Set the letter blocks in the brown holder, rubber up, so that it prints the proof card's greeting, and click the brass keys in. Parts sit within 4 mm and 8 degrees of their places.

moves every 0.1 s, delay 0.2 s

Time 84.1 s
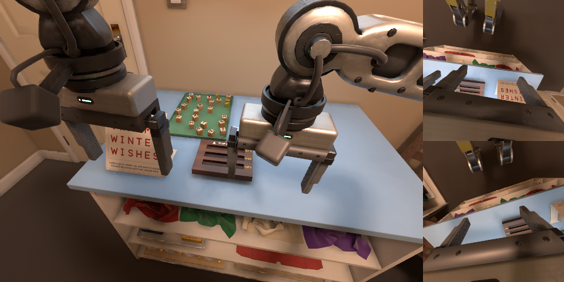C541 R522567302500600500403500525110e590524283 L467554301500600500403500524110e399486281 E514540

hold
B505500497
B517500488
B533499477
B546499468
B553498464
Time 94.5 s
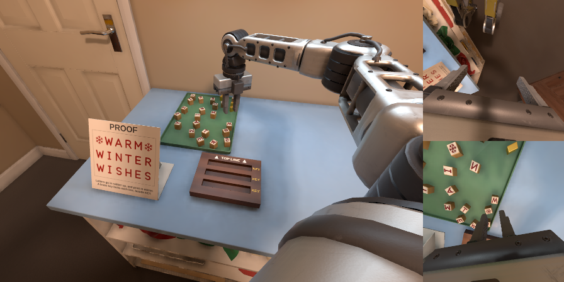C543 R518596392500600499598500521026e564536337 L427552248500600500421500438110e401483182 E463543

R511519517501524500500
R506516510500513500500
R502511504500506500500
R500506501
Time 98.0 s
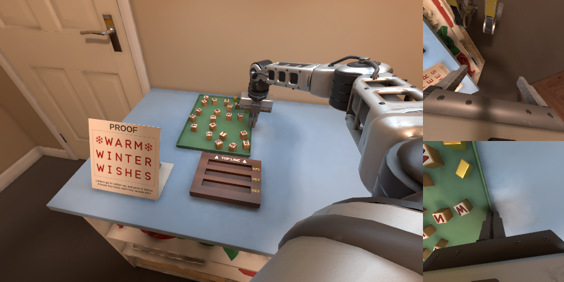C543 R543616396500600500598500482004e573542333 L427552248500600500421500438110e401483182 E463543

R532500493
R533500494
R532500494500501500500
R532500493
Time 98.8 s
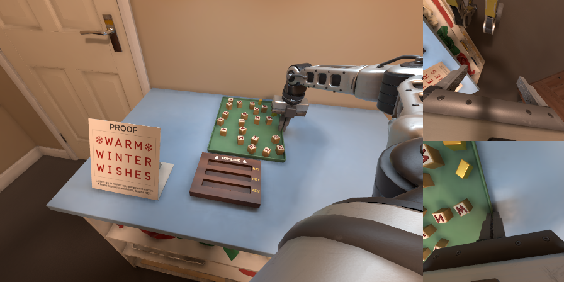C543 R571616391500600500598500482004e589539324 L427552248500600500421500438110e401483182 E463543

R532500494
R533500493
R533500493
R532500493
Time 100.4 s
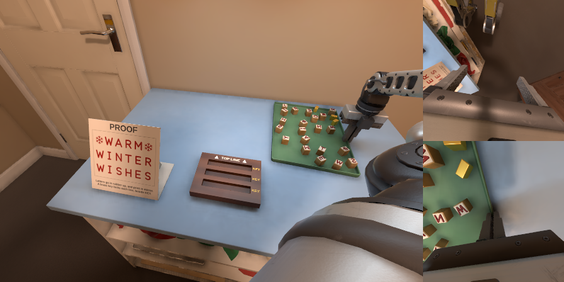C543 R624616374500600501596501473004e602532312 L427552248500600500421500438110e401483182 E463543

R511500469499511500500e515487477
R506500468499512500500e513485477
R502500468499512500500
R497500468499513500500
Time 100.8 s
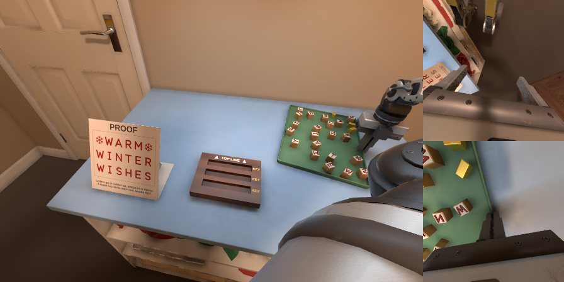C543 R629616361500600501590500457004e609525302 L427552248500600500421500438110e401483182 E463543

R493500468499514501500
R488500469499514501500
R484500471499514501500
R480500474499514501500
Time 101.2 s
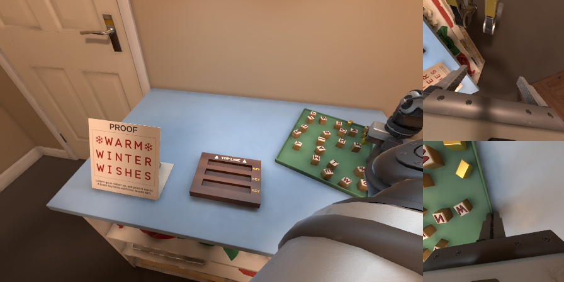C543 R627616347501600501580500440004e612516293 L427552248500600500421500438110e401483182 E463543

R477500477499515501500
R474500481499515501500e498486493
R471500484499514501500e497487496
R470500487499514501500e496489500
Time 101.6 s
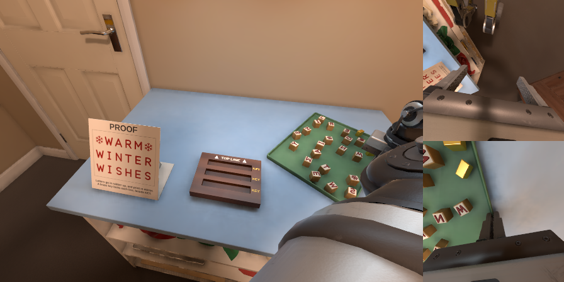C543 R617616337501600501565500424004e611508288 L427552248500600500421500438110e401483182 E463543

R469500489499514501500
R471500491499513501500
R474500491499512501500
R478500493500510501500
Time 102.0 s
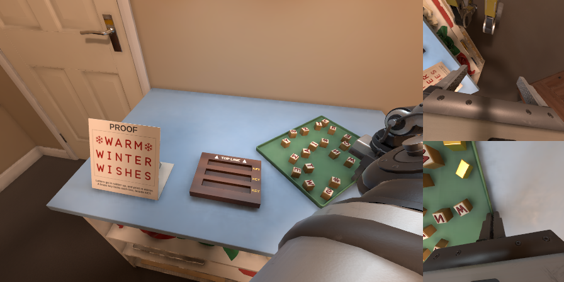C543 R604616332501600500549500413004e608503290 L427552248500600500421500438110e401483182 E463543

R483500494500508501500
R489500497500505501500
R494500498499503501500
hold
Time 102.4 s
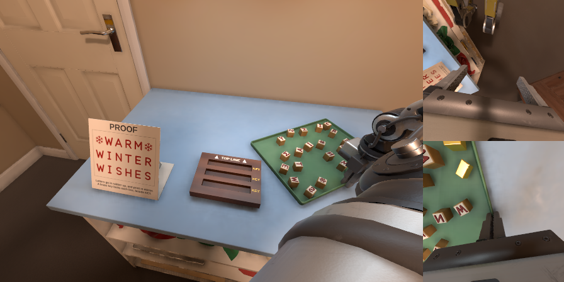C543 R597616330501600500538500408004e607501292 L427552248500600500421500438110e401483182 E463543

hold
hold
R500500500500501501524
hold
R500500500
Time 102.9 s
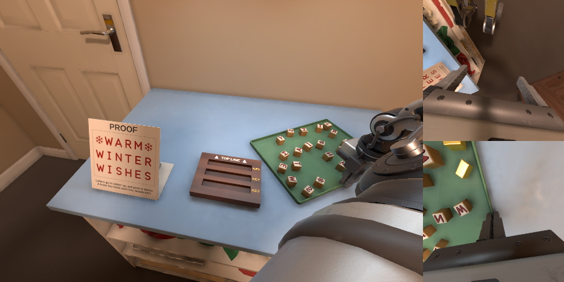C543 R597616329501600500538500407006e607501292 L427552248500600500421500438110e401483182 E463543

hold
R500498500
R500495500
R500489500
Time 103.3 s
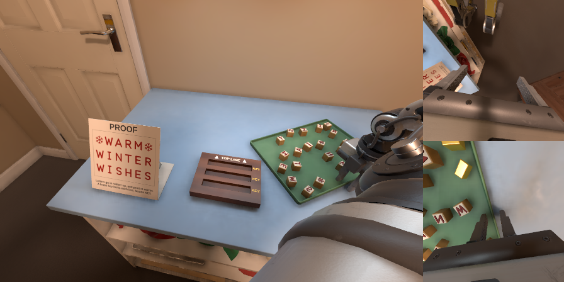C543 R597616329500600500537500407028e607501291 L427552248500600500421500438110e401483182 E463543

R500481500
R500477501
R500477501500499500500e500490484
R499482507500496500504e501496490
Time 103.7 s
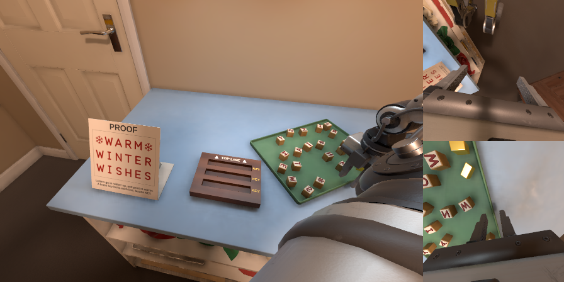C543 R597609329500600500537500407028e606496287 L427552248500600500421500438110e401483182 E463543

R499490516500492500500e502504501
R498497528500487500500e503512512
R497500539500482500500e504521520
R497501547500479500500e504527524
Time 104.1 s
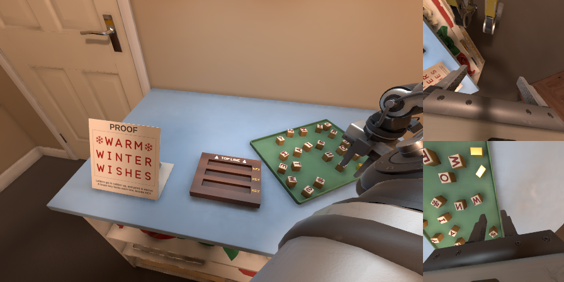C543 R596604336500600500548500412032e607498287 L427552248500600500421500438110e401483182 E463543

R497500550500477500500
R497501548500478500500
R497503543500480499500
R498505533500485499500
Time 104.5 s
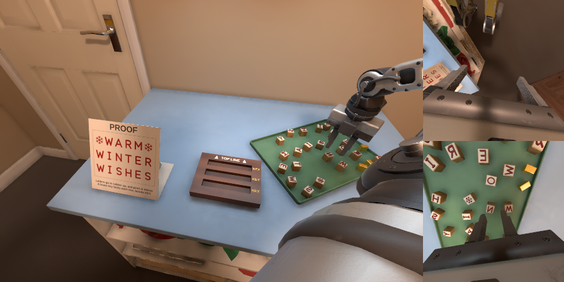C543 R594604357499600500573500432032e607510298 L427552248500600500421500438110e401483182 E463543

R499505521501490500500
R500504511501495500500
R500503504
hold
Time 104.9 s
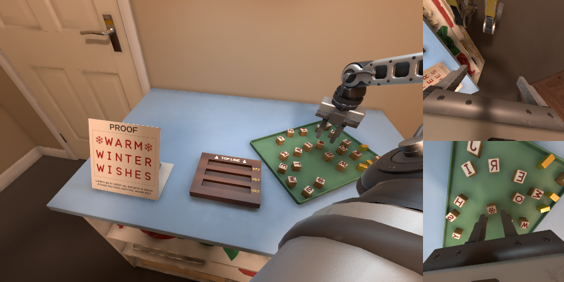C543 R594606367500600500584500445032e606518304 L427552248500600500421500438110e401483182 E463543

hold
hold
R500503500500499500500
R500507500
R500511500
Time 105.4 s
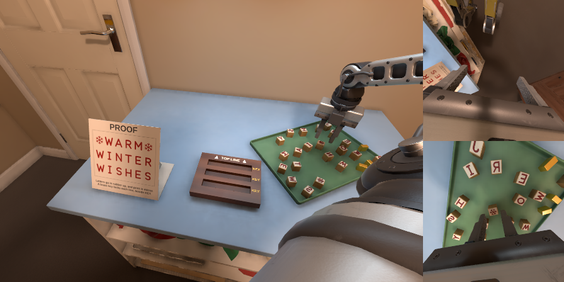C543 R594606367500600500584500445032e606518305 L427552248500600500421500438110e401483182 E463543

R500512500
R499512500
R500510500
R500506500
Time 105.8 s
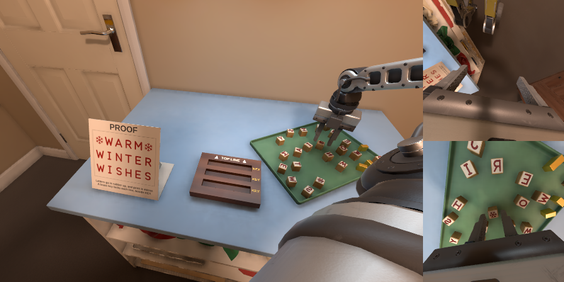C543 R594611367500600500584500446032e605520306 L427552248500600500421500438110e401483182 E463543

R500504500
hold
hold
R500500500500500500480
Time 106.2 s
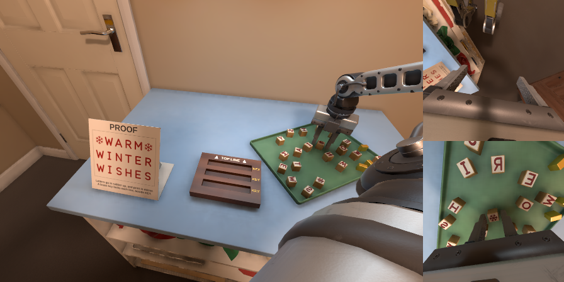C543 R593614367500600500584500446032e605521307 L427552248500600500421500438110e401483182 E463543

hold
hold
hold
hold
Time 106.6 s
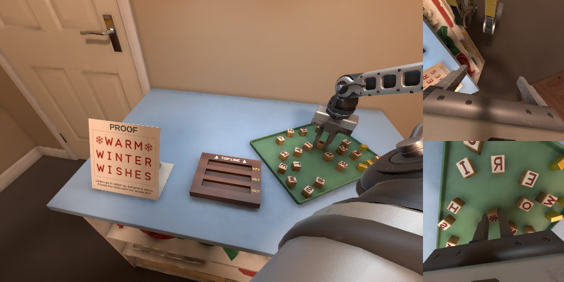C543 R593614367500600500584500446021e605521307 L427552248500600500421500438110e401483182 E463543

hold
R500496500
R500491500
R500484500
R499479500
R496477499500497500500
R489479497500493500500
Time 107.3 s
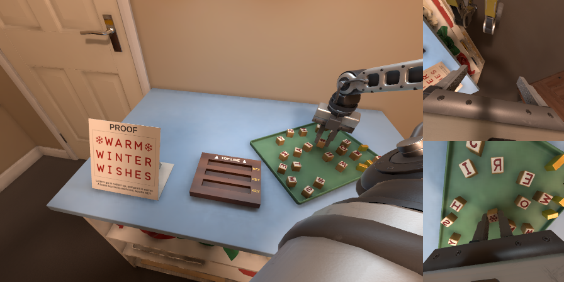C543 R593609367500600500584500446021e606518305 L427552248500600500421500438110e401483182 E463543

R475486494500485500500
R461493491500476500500
R449498488500469500500
R442500485500465500500e498513508
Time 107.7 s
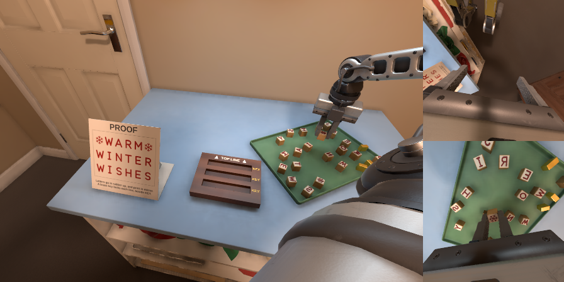C543 R586601365500600500592500461021e606516304 L427552248500600500421500438110e401483182 E463543

R439500484499462500500
R438500485499462501500
R438501485500462501500
R438500485500462501500
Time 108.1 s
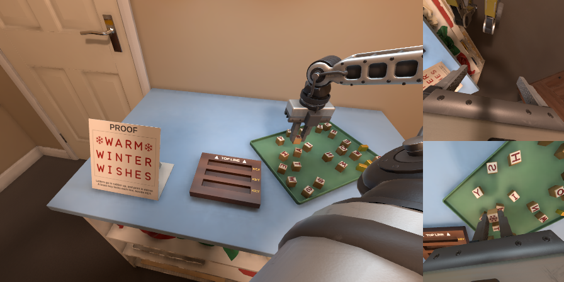C543 R561601359501600500599499514021e604523309 L427552248500600500421500438110e401483182 E463543

R438500485500463500500
R438500485500463500500
R439500485500462500500
R440500485500463500500
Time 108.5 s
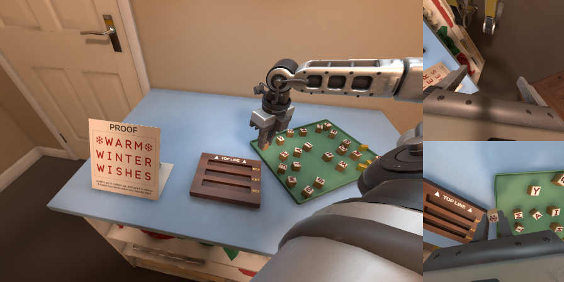C543 R534601352500600500576500565021e595539319 L427552248500600500421500438110e401483182 E463543

R444502486500466500500
R451504488500470501500
R466505492500479501500
R481505495500489500500
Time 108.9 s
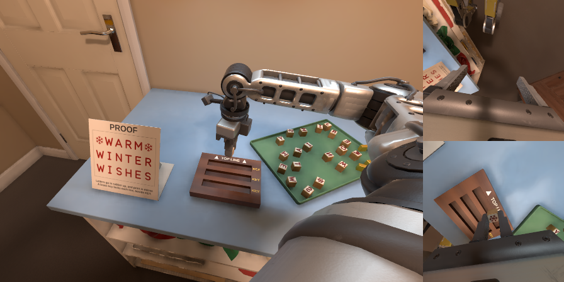C543 R509601346500600500532500595021e576554329 L427552248500600500421500438110e401483182 E463543

R493504498500496500500
R498503499
hold
hold
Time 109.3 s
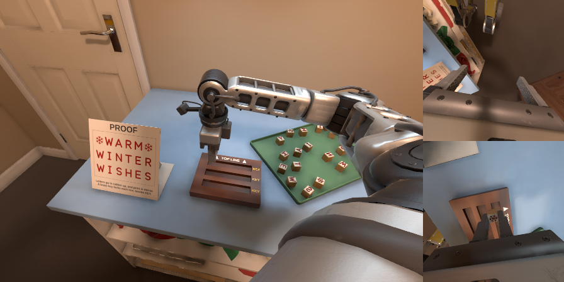C543 R501603344500600500517500599021e572556330 L427552248500600500421500438110e401483182 E463543

hold
R500501504
R499502506500501500500
R499503505
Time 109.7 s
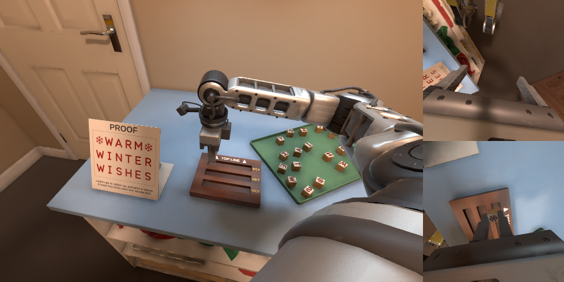C543 R501604344500600500517500599021e572556330 L427552248500600500421500438110e401483182 E463543

R500505503500501500500
R500507501
R500509500
R500508500
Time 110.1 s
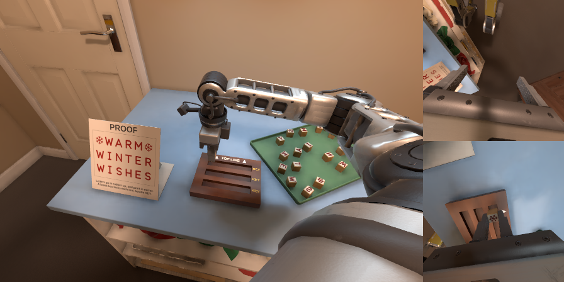C543 R501606346500600500518500598021e571557330 L427552248500600500421500438110e401483182 E463543

R500507500
R500506500
R500505500
R499505500
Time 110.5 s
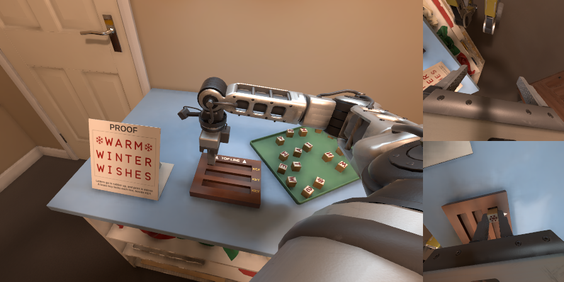C543 R501609346500600500518500598021e571558329 L427552248500600500421500438110e401483182 E463543

R499506500
R499505500
R499504500
R499502500
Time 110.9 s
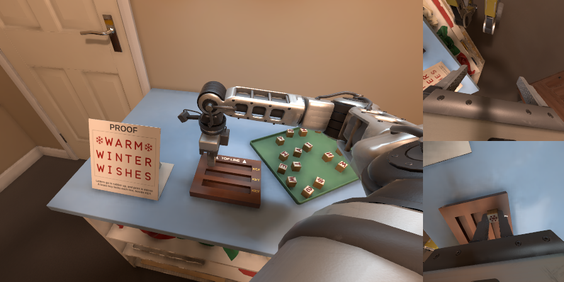C543 R501611346500600500518500598021e571559329 L427552248500600500421500438110e401483182 E463543

hold
hold
R499501500500500500514
R499501500500500500507
hold
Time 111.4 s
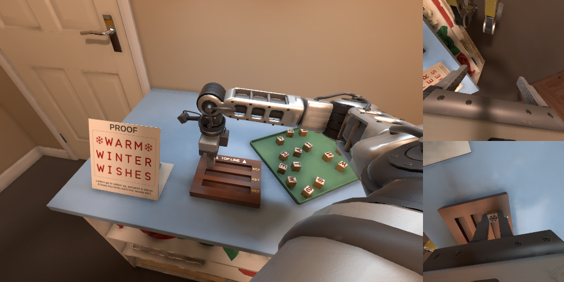C543 R501612346500600500518500598022e571559329 L427552248500600500421500438110e401483182 E463543

hold
R500498500
R500494500
R500489501
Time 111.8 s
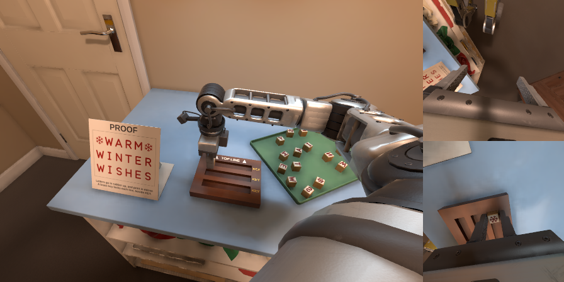C543 R500612346500600500518500598028e570559329 L427552248500600500421500438110e401483182 E463543

R501484500
R503483500500497500504
R507487501500491500500
R515493503500482500500
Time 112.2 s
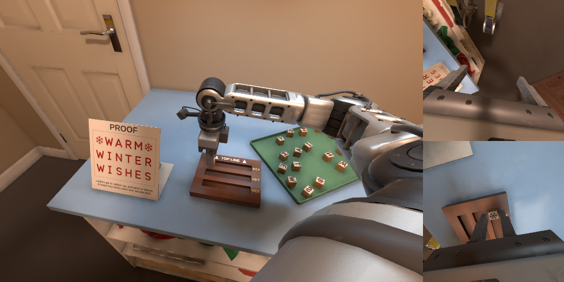C543 R501607346500600500518500598028e571557330 L427552248500600500421500438110e401483182 E463543

R525497504500472500500
R532500504500464500500
R536501505500459500500
R537500505500456500500
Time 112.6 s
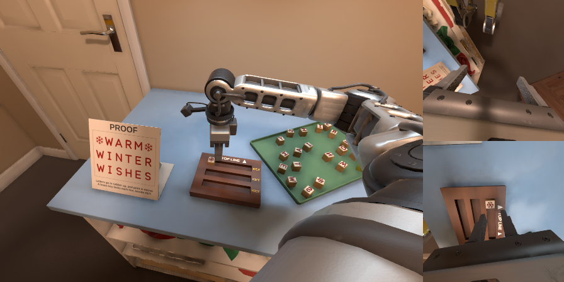C543 R509604347500600500485500599032e580551327 L427552248500600500421500438110e401483182 E463543

R538500505500456500500
R538500505500456500500
R538500505500456499500
R538500505500456499500
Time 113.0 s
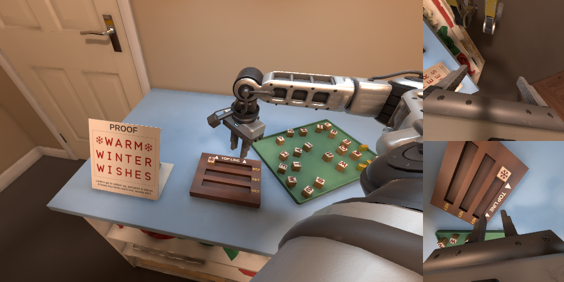C543 R525604349500600500429499570032e593541321 L427552248500600500421500438110e401483182 E463543

R537500505499456500500
R537500505499456500500
R538500506500456500500
R536501505500458500500
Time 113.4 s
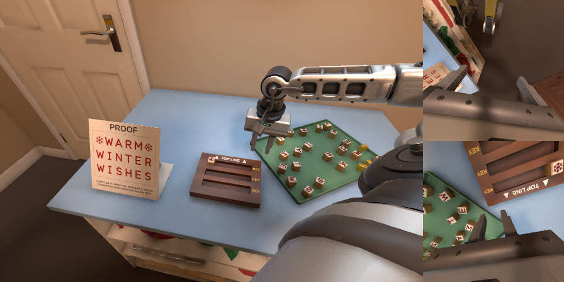C543 R541604352500600500401500512032e601530313 L427552248500600500421500438110e401483182 E463543

R532502505500462500500e508486487
R525504503500470500500
R516505502501481500500
R508505501500490499500
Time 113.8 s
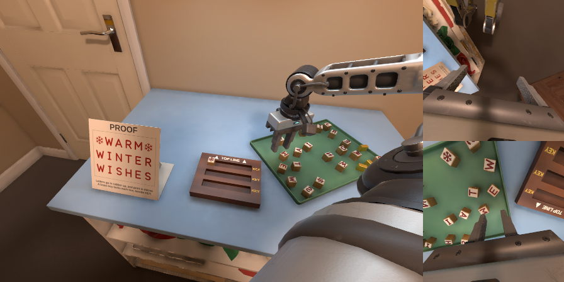C543 R556605354499600500411499455032e605522308 L427552248500600500421500438110e401483182 E463543

R503503501500496499500
hold
hold
hold
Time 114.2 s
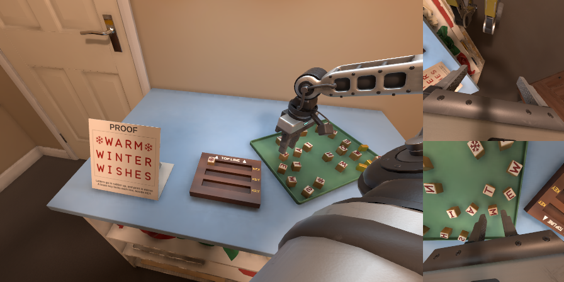C543 R559606355500600500418500443032e605522307 L427552248500600500421500438110e401483182 E463543

R500504500
R499508501
R499511501
R500512500
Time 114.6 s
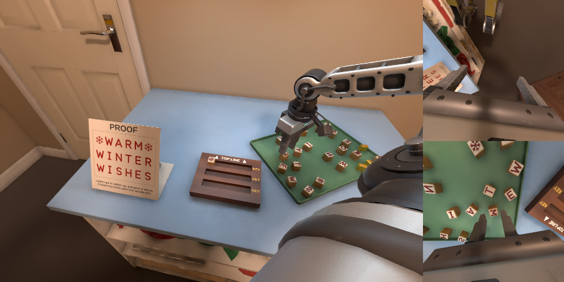C543 R559608355500600500418500443032e605523308 L427552248500600500421500438110e401483182 E463543

R500512500
R500510500
R500507500
hold
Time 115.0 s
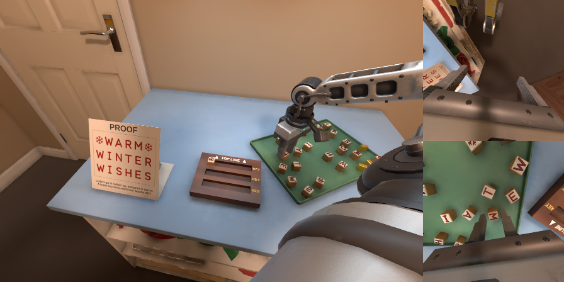C543 R559613355500600500418500443032e604524309 L427552248500600500421500438110e401483182 E463543

R500501500
R500500500500500500480
hold
R500500500
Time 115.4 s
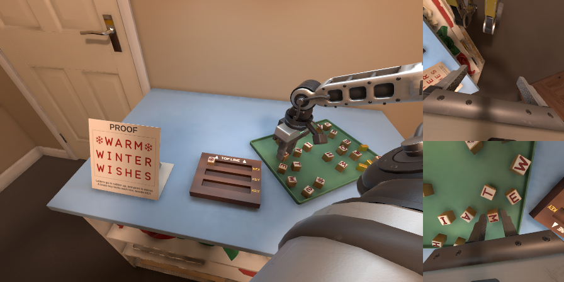C543 R559614355500600500418500443022e604525309 L427552248500600500421500438110e401483182 E463543

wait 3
R500497500
R500492500
R500484500
R500478500
